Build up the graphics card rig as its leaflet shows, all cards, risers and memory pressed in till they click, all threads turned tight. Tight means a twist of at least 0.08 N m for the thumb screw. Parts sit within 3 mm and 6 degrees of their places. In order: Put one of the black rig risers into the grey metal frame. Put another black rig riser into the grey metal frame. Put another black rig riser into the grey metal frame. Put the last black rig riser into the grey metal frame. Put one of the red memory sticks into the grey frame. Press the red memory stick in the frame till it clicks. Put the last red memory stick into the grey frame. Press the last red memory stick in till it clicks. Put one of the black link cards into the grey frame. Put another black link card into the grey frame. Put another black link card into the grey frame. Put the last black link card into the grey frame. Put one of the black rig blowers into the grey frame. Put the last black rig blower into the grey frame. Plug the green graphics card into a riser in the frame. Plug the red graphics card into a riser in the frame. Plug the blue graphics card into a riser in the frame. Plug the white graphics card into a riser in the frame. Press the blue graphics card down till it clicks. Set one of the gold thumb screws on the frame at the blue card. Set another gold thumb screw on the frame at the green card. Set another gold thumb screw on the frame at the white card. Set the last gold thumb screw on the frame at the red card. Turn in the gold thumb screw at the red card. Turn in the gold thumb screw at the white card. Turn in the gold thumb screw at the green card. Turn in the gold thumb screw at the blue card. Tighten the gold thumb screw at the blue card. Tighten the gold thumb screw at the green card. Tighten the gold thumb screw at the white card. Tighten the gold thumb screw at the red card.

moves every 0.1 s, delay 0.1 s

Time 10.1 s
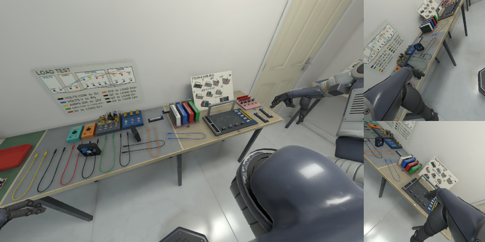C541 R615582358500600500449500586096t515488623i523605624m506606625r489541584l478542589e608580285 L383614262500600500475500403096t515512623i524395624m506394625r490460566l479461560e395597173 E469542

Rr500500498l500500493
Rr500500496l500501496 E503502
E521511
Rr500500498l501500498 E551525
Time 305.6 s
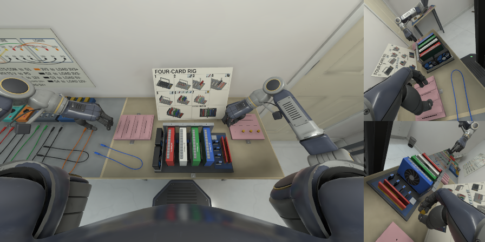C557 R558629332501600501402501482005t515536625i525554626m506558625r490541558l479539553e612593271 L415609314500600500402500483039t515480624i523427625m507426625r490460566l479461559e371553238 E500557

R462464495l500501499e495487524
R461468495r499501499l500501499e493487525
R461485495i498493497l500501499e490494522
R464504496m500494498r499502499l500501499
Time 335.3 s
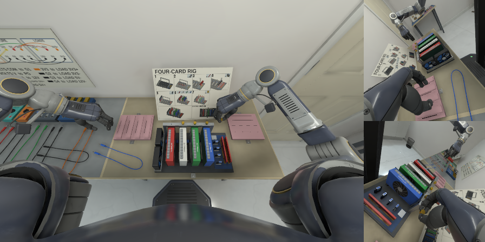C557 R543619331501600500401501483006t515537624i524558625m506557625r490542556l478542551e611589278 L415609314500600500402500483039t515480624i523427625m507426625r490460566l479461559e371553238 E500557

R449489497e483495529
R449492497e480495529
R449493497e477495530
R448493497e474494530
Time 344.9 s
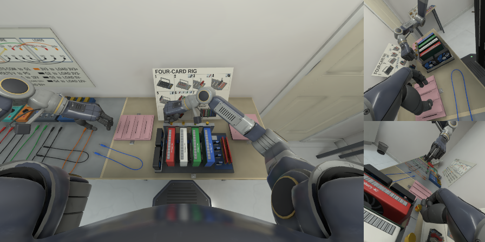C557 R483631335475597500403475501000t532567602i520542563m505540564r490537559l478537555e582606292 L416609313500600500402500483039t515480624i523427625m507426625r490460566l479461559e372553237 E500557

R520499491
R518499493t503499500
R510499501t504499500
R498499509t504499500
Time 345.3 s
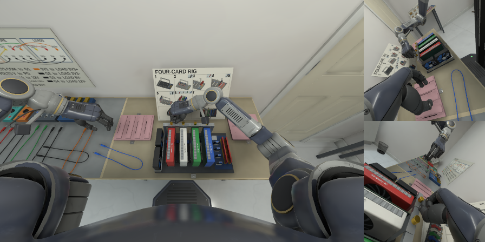C557 R491631335475597500403475502000t532566602i520542563m505540564r490537559l478537555e586607289 L416609313500600500402500483039t515480624i523427625m507426625r490460566l479461559e372553237 E500557

R480500508t503500499
R467500502t501501499
R475500493t499501500e489497509
R492499486e501501498
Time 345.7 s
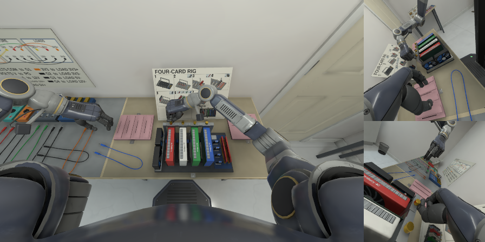C557 R483631338475597500403475500000t536565602i520542563m505540564r490537559l478537555e580606295 L415609314500600500402500483039t515480624i523427625m507426625r490460566l479461559e371553238 E500557

R508499488e507504492
R514500491e509505491
R517500492
R519499491t502499500
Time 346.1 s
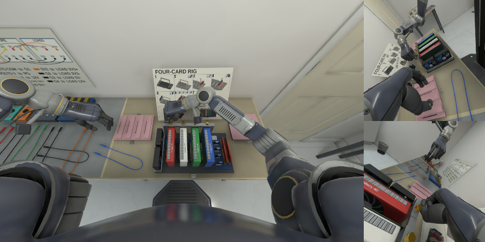C557 R483631335475597500403475501000t532566602i520542563m505540564r490537559l478537555e582606293 L416609313500600500402500483039t515480624i523427625m507426625r490460566l479461559e372553237 E500557

R519499491t503499500
R518500493
R511500501
R500499508t504499500
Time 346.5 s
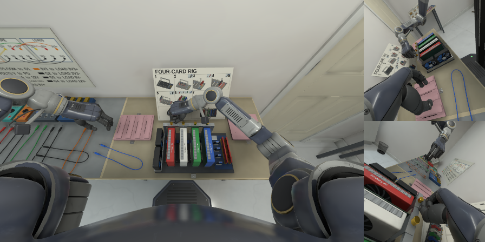C557 R490631335475597500403475502000t532566602i520542563m505540564r490537559l478537555e586607289 L416609313500600500402500483039t515480624i523427625m507426625r490460566l479461559e372553237 E500557

R481499507t504499499
R467500502t500500499e482493518
R475500493t499501500e490497509
R493499486e500502497
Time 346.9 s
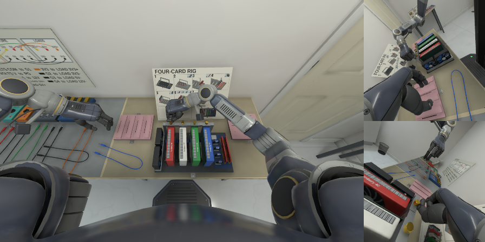C557 R483631338475597500403475500000t536565601i520542563m505540564r490537559l478537555e580605296 L415609314500600500402500483039t515480624i523427625m507426625r490460566l479461559e371553238 E500557

R508499488t499501500e507505491
R514500491e508504491
R517500492e510504490
R519499491
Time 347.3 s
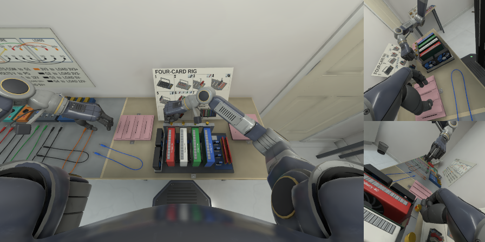C557 R483631335475597500403475501000t532566601i520542563m505540564r490537559l478537555e582606293 L416609313500600500402500483039t515480624i523427625m507426625r490460566l479461559e372553237 E500557

R520499491t503499500
R518500493t504499500
R510500501
R499499508t505499500
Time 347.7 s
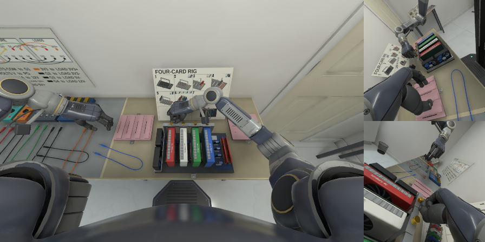C557 R491631335475597500403475502000t532566602i520542563m505540564r490537559l478537555e586607289 L416609313500600500402500483039t515480624i523427625m507426625r490460566l479461559e372553237 E500557

R481499507
R468500502e482493518
R476500493t499501500
R493499486t498501500
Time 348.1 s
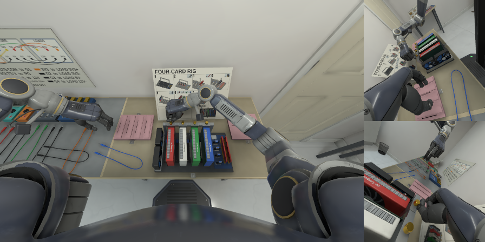C557 R483631338475597500403475500000t536565602i520542563m505540564r490537559l478537555e580605296 L415609314500600500402500483039t515480624i523427625m507426625r490460566l479461559e371553238 E500557

R507499488
R514500490
R517500491
R519500491
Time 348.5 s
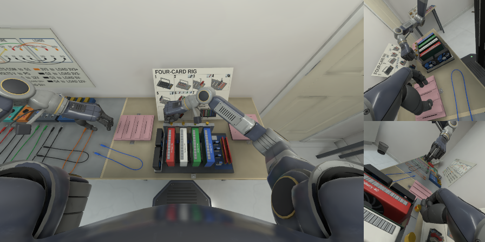C557 R483631335475597500403475501000t532566602i520542563m505540564r490537559l478537555e582606293 L416610313500600500402500483039t515480624i523427625m507426625r490460566l479461559e372553237 E500557

R519499491t503499500
R518500493t504499500
R511500501
R500499508e497493510
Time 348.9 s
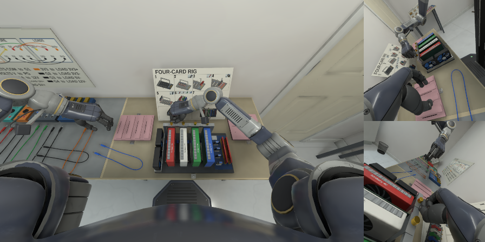C557 R490631335475597500403475502000t532566602i520542563m505540564r490537559l478537555e586608289 L416609313500600500402500483039t515480624i523427625m507426625r490460566l479461559e372553237 E500557

R481499507t504499500e488492518 L501499498
R468500502t501500500e482494518
R476500492t499500500
R493499486t498501500
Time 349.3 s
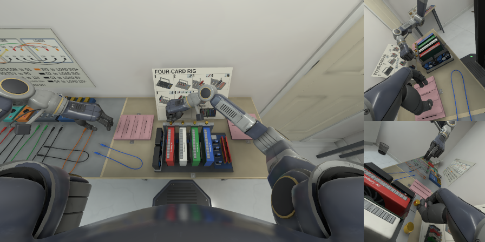C557 R483631338475597500403475500000t537565602i520542563m505540564r490537559l478537555e580605296 L415609314500600500402500483039t515480624i523427625m507426625r490460566l479461559e371553238 E500557

R507499488
R514500490
R517500492
R518500492
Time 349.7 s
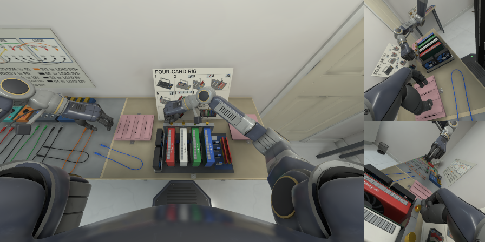C557 R483631335475597500403475501000t532566602i520542563m505540564r490537559l478537555e582606293 L416609313500600500402500483039t515480624i523427625m507426625r490460566l479461559e372553237 E500557

R519499491t503499500
R518500493t504499500
R511500501
R503499508t505499500
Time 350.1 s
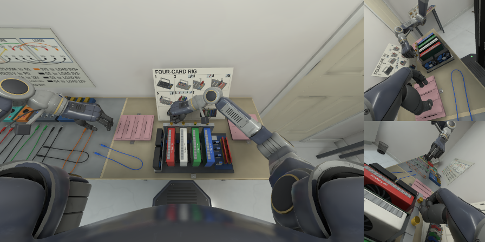C557 R490631335475597500403475502000t531566602i520542563m505540564r490537559l478537555e586607289 L416609313500600500402500483039t515480624i523427625m507426625r490460566l479461559e372553237 E500557

R501499507t504500500
R501500504t500501500
hold
R501499500t498500500
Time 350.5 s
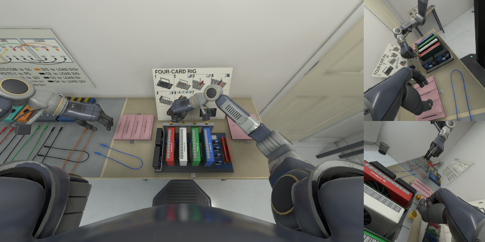C557 R490631339475597500403475500000t537565602i520542563m505540564r490537559l478537555e584606292 L415609314500600500402500483039t515480624i523427625m507426625r490460566l479461559e372553238 E500557

R498499499e501497503
R482499499e492495511
R468500498e482496516
R475500491e488499508
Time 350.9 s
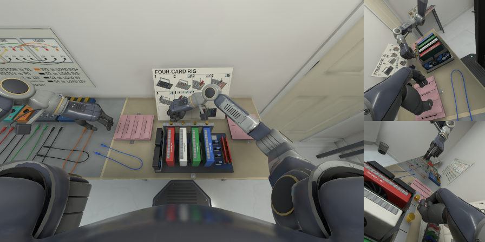C557 R487631339475597500403475500000t535565602i520542563m505540564r490537559l478537555e583605294 L415609314500600500402500483039t515480624i523427625m507426625r490460566l479461559e371553238 E500557

R492499486
R507499489501500501500
R515500493
R518500493
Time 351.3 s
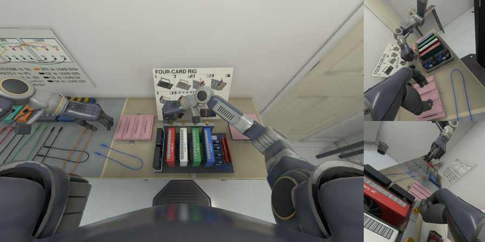C557 R481631336474597501403474501000t533566602i520542563m505540564r490537559l478537555e581606294 L416609313500600500402500483039t515480624i523427625m507426625r490460566l479461559e372553238 E500557

R519500493
R520500492
R518500494t503499500
R511500502
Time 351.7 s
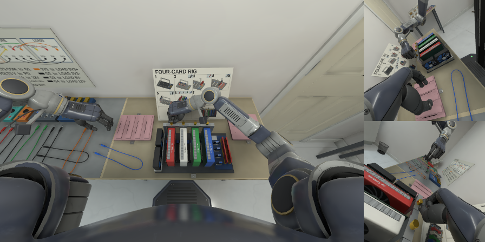C557 R488631335474597501403474501000t532566601i520542563m505540564r490537559l478537555e585607290 L416609313500600500402500483039t515480624i523427625m507426625r490460566l479461559e372553237 E500557

R505499509t504498501
R509499508
R516500502t500501500e508498496
R513500492
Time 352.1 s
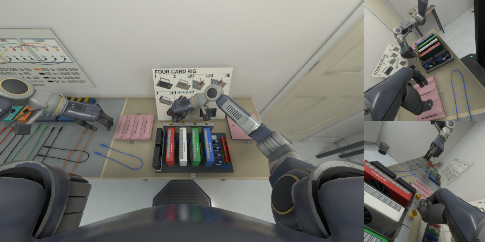C557 R492631339474597500403474500000t536564602i520542563m505540564r490537559l478537555e585606291 L415609314500600500402500483039t515480624i523427625m507426625r490460566l479461559e371553238 E500557

R506499486t499501499
R507500489
R512500492
R517500493
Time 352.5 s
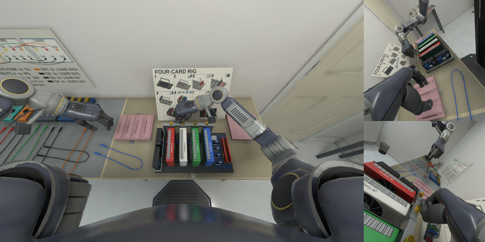C557 R496631336474597501403474501000t533566601i520542563m505540564r490537559l478537555e588607287 L416609313500600500402500483039t515480624i523427625m507426625r490460566l479461559e372553238 E500557

R519499493t502499501
R520499492
R517500494t503499501
R509500502
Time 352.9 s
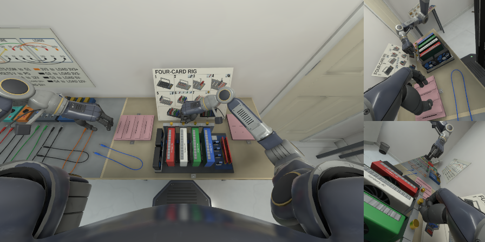C557 R503631335474597501403474501000t532566602i520542563m505540564r490537559l478537555e591608282 L416609313500600500402500483039t515480624i523427625m507426625r490460566l479461559e372553237 E500557

R499499510t504499500e498492513
R481499508t503499500
R467500502t500500499
R475501493
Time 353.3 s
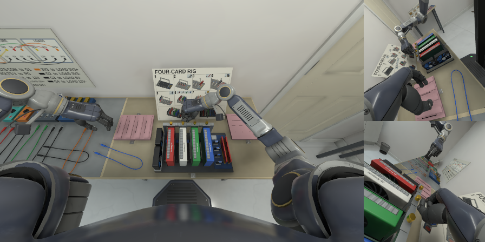C557 R501631339474597500403474500000t536565602i520542563m505540564r490537559l478537555e590606287 L415609314500600500402500483039t515480624i523427625m507426625r490460566l479461559e371553238 E500557

R492500486
R507499488t499501500
R514500492
R517500493
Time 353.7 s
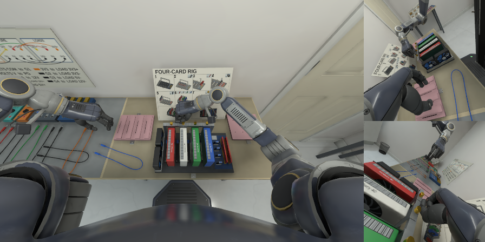C557 R496631336474597501403474501000t533566601i520542563m505540564r490537559l478537555e588608286 L416609313500600500402500483039t515480624i523427625m507426625r490460566l479461559e372553238 E500557

R519499493e510500491
R519499493
R518500494t503499500
R510500502t504499500
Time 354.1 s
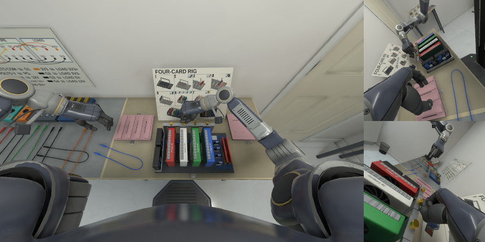C557 R503631335474597501403474501000t532566602i520542563m505540564r490537559l478537555e592608283 L416609313500600500402500483039t515480624i523427625m507426625r490460566l479461559e372553237 E500557

R500499509
R481499508t503499500
R467500502t501500500
R476500493t499500500e492499509
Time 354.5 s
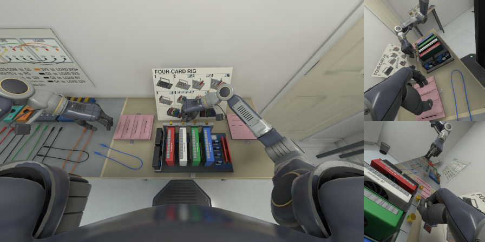C557 R501631339474597500403474500000t536565602i520542563m505540564r490537559l478537555e589607287 L415609314500600500402500483039t515480624i523427625m507426625r490460566l479461559e371553238 E500557

R493499486t498501500e502501497
R507499488
R514500492
R517500493
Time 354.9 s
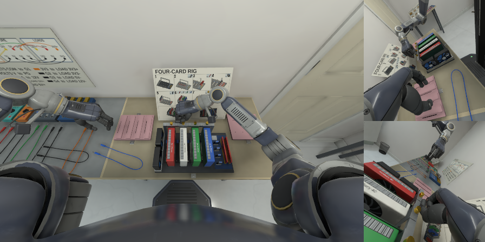C557 R496631336474597501403474501000t533566602i520542563m505540564r490537559l478537555e589607287 L416609313500600500402500483039t515480624i523427625m507426625r490460566l479461559e372553238 E500557

R518500493
R519500493t503499500
R518500494
R511500502t504499500
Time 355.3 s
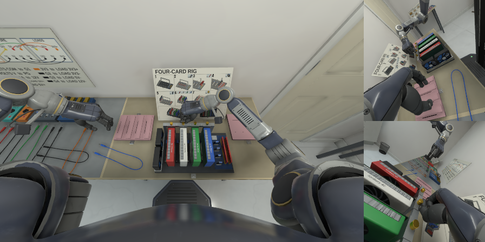C557 R503631335474597501403474501000t532566602i520542563m505540564r490537559l478537555e592608283 L416609313500600500402500483039t515480624i523427625m507426625r490460566l479461559e372553237 E500557

R500499509t504499500
R481499508t503500500
R467500502t500501500e486495519
R476500493t499501500
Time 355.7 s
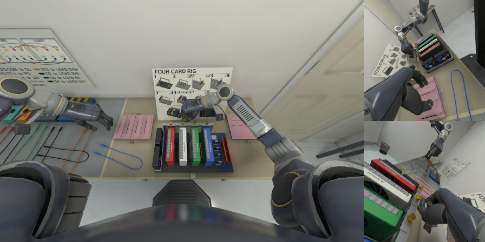C557 R501631339474597500403474500000t536565602i520542563m505540564r490537559l478537555e589607287 L415609314500600500402500483039t515480624i523427625m507426625r490460566l479461559e371553238 E500557

R493500486
R507499488t499500500
R514500491
R517500493
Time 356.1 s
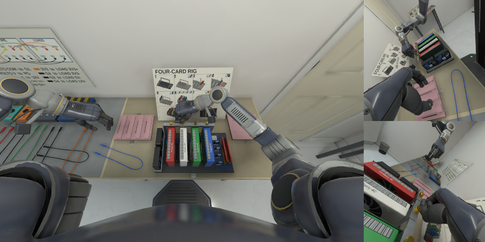C557 R496631336474597501403474501000t533566602i520542563m505540564r490537559l478537555e589607287 L416609313500600500402500483039t515480624i523427625m507426625r490460566l479461559e372553238 E500557

R519500493
R520499492
R518500494t503499500
R510500502
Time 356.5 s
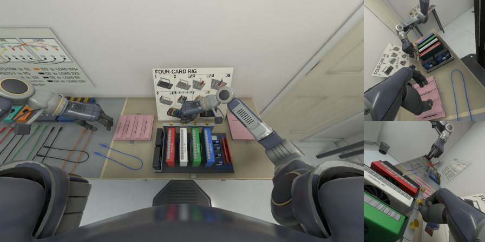C557 R503631335474597501403474501000t532566602i520542563m505540564r490537559l478537555e592608283 L416609313500600500402500483039t515480624i523427625m507426625r490460566l479461559e372553237 E500557

R499499509t504499500e498492513
R481499508t503499500
R468500502t501500500
R476500493t499501500
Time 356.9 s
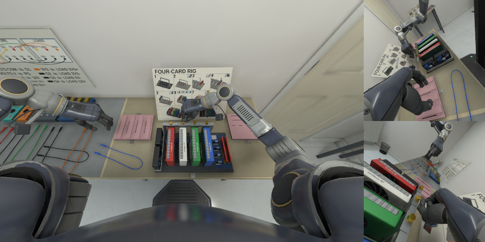C557 R501631339474597500403474500000t536565602i520542563m505540564r490537559l478537555e590606287 L415609314500600500402500483039t515480624i523427625m507426625r490460566l479461559e371553238 E500557

R493500486
R507499488
R514500491
R517500493
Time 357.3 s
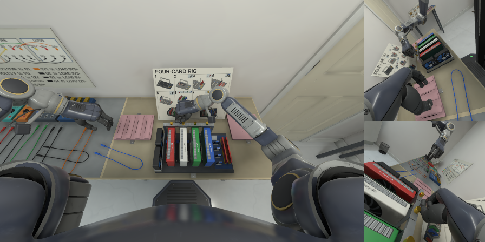C557 R496631336474597501403474501000t533566602i520542563m505540564r490537559l478537555e589607287 L416609313500600500402500483039t515480624i523427625m507426625r490460566l479461559e372553238 E500557

R519500493t502499500e509500491
R520499492
R518500494t503499500
R510500502t504498500
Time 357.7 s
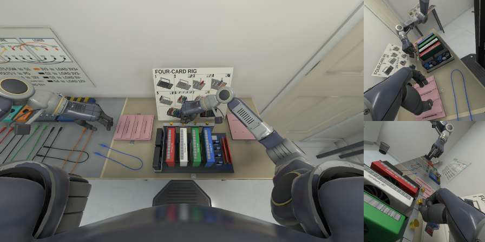C557 R503631335474597501403474501000t532566601i520542563m505540564r490537559l478537555e592607283 L416609313500600500402500483039t515480624i523427625m507426625r490460566l479461559e372553237 E500557

R503499509
R500499508t503499500
R500500504t500501500
Rt499501500
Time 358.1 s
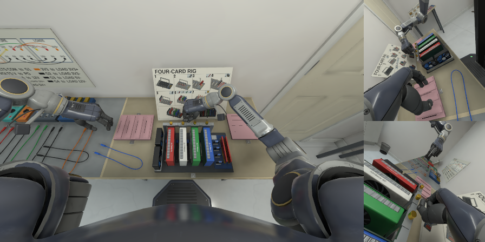C557 R505631339474597500403474500000t536564602i520542563m505540564r490537559l478537555e591606285 L415609314500600500402500483039t515480624i523427625m507426625r490460566l479461559e371553238 E500557

Rt498501500
R498499499
R482499498
R468499497
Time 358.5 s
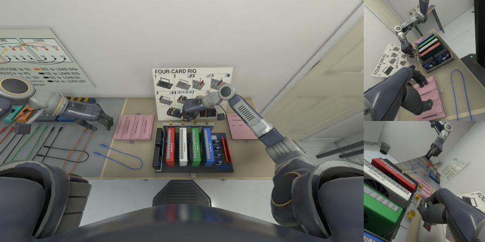C557 R504631339474597500403474500000t535565602i520542563m505540564r490537559l478537555e591606286 L415609314500600500402500483039t515480624i523427625m507426625r490460566l479461559e371553238 E500557

R476500491e492499508
R493500485e502501496
R507499488
R514500492
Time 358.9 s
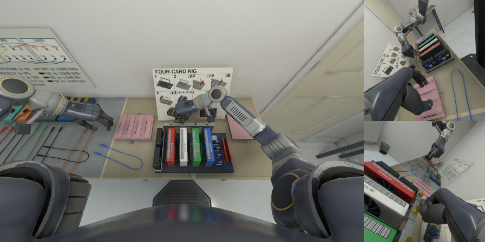C557 R495631336474597501403474500000t533565602i520542563m505540564r490537559l478537555e589606288 L416609314500600500402500483039t515480624i523427625m507426625r490460566l479461559e372553238 E500557

R518500493
R519499493
R519499492
R517500494t503499500
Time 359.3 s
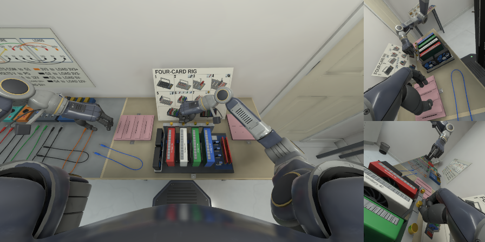C557 R501631335474597501403474501000t532566602i520542563m505540564r490537559l478537555e591607284 L416609313500600500402500483039t515480624i523427625m507426625r490460566l479461559e372553237 E500557

R510500502
R505500509t504499500
R509499508t503500500
R516500502t500501500
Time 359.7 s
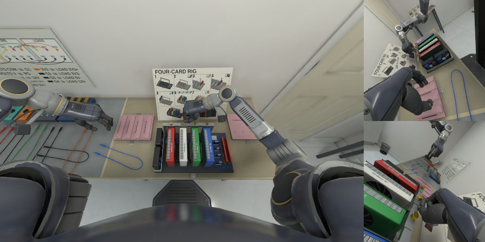C557 R505631338474597500403474500000t535565602i520542563m505540564r490537559l478537555e592607284 L415609313500600500402500483039t515480624i523427625m507426625r490460566l479461559e371553238 E500557

R512500493e508501491
R505499486
R507499488
R513500492
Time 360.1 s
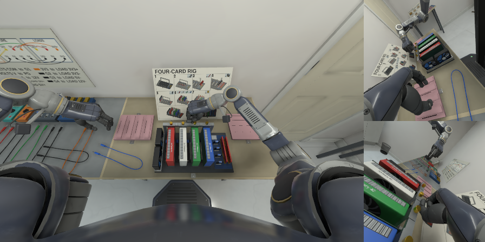C557 R510631336474597501403474500000t534566602i520542563m505540564r490537559l478537555e594607281 L415609314500600500402500483039t515480624i523427625m507426625r490460566l479461559e371553238 E500557

R517500493t502499500
R519500493
R519499492t503499500
R518500494
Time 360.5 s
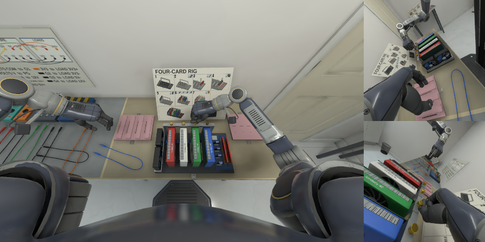C557 R516631335474597501403474501000t532566602i520542563m505540564r490537559l478537555e597608276 L416609313500600500402500483039t515480624i523427625m507426625r490460566l479461559e372553237 E500557

R510500502
R499499510t504499500
R480499509t503500500e493493519
R467500502t501500500e490496518
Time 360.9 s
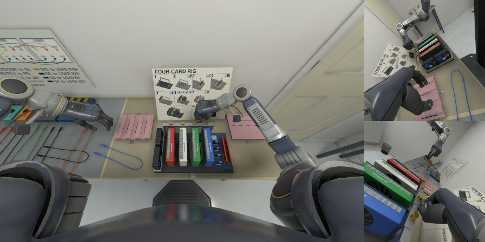C557 R519631338474597500403474500000t535565602i520542563m505540564r490537559l478537555e596607278 L415609313500600500402500483039t515480624i523427625m507426625r490460566l479461559e371553238 E500557

R475500492t499501500e493501506
R492500486
R507499488
R514500492
